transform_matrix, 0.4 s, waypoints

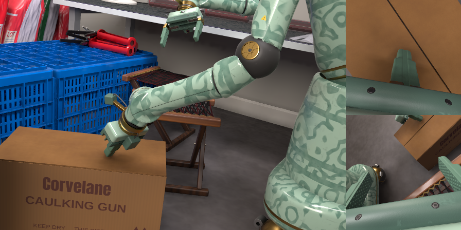R 598 9 544, -30 71 -63, 94 11 -33, 110. L 565 364 266, 57 -13 -81, -21 -98 1, 0. Camera -81 1184 725, 47 -83 -31, -84 -52 12
right matrix: 0.165 0.940 -0.300 0.598 0.693 0.105 0.713 0.009 0.702 -0.325 -0.634 0.544; gripper: 0.110
left matrix: 0.795 -0.210 0.569 0.565 -0.166 -0.978 -0.128 0.364 0.583 0.008 -0.813 0.266; gripper: 0.000

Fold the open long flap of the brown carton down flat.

right matrix: 0.165 0.940 -0.299 0.598 0.693 0.106 0.713 0.009 0.702 -0.325 -0.634 0.544
left matrix: 0.795 -0.216 0.567 0.565 -0.171 -0.976 -0.132 0.363 0.582 0.008 -0.813 0.258
